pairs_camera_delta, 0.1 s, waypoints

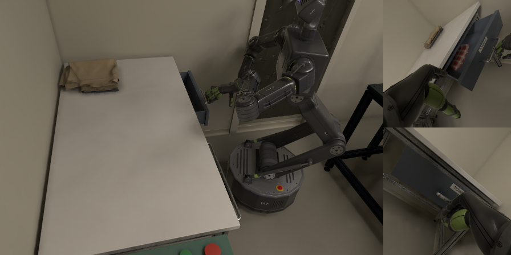R 110 -166 1893, -60 70 39, -75 -34 -56, 3, tips 15 38 124, 21 56 125, 4 56 125, -13 56 122, -28 58 109. L 158 -144 1597, -27 76 60, 92 39 -7, 96, tips 15 11 123, 21 -102 125, 4 -105 125, -12 -105 122, -28 -103 103. Base. Camera 1759, 6 -75 -66

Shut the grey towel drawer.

R: position x=-60 y=+7 z=-14 rotation rx=-0.2 ry=+0.3 rz=+0.1 grip=+2 thumb thumb_x=+0 thumb_y=+0 thumb_z=+0 index index_x=+0 index_y=+0 index_z=+0 middle middle_x=+0 middle_y=+3 middle_z=+1 ring ring_x=+0 ring_y=+1 ring_z=+0 little little_x=+0 little_y=+1 little_z=+0 | L: position x=+0 y=+0 z=+0 rotation rx=+0.1 ry=+0.0 rz=+0.0 thumb thumb_x=+0 thumb_y=+0 thumb_z=+0 index index_x=+0 index_y=-2 index_z=-1 middle middle_x=+0 middle_y=+0 middle_z=+0 ring ring_x=+0 ring_y=+0 ring_z=+0 little little_x=+0 little_y=+0 little_z=+0 | base forward=+0 left=+0 turn_left=+0.0
